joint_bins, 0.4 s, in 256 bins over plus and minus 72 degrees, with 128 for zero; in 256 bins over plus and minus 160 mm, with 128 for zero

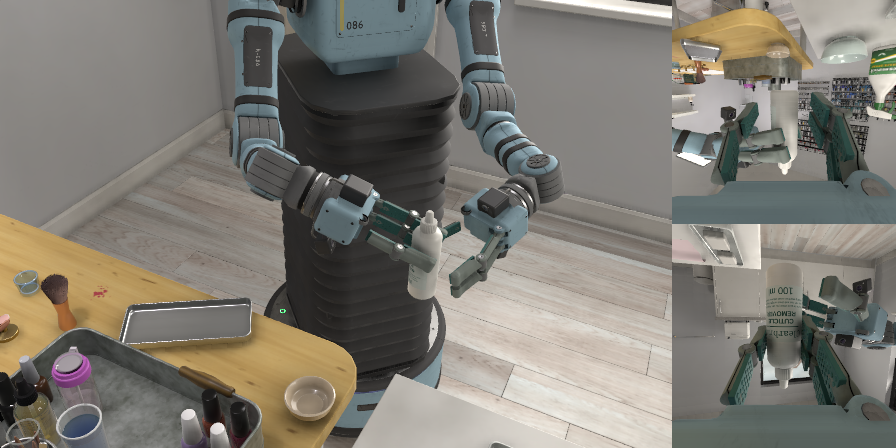R joints 40 11 74 66 -72 -54, 600 -109 192, 54 77 -34, -82 58 0, 37. L joints 44 -10 49 64 -63 -77, 586 -77 144, 38 -89 -25, 92 39 0, 66. Torso joints 281. Camera 1219 -423 721, -78 24 -58, 29 96 0

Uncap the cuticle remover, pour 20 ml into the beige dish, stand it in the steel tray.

128 128 128 128 128 128 55 140 124 101 135 139 113 139 128
